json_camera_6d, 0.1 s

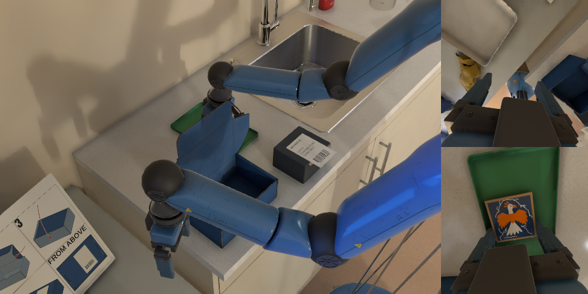R -13 -48 1498, -7 64 76, 61 -58 54, 86. L -94 217 1036, 3 71 71, 25 -69 68, 94. Base. Camera 1049, -3 -71 -71
{"right": {"position": [-0.013, -0.048, 1.498], "rotation": [-0.789, -0.506, 0.348, 0.610, -0.577, 0.543], "gripper": 0.086}, "left": {"position": [-0.094, 0.217, 1.036], "rotation": [-0.967, -0.156, 0.202, 0.253, -0.691, 0.677], "gripper": 0.094}, "base": [0.000, 0.000, 0.000]}

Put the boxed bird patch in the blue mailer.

{"right": {"position": [-0.013, -0.062, 1.485], "rotation": [-0.789, -0.507, 0.348, 0.610, -0.577, 0.543], "gripper": 0.077}, "left": {"position": [-0.094, 0.217, 1.036], "rotation": [-0.967, -0.156, 0.202, 0.253, -0.691, 0.677], "gripper": 0.094}, "base": [0.000, 0.000, 0.000]}
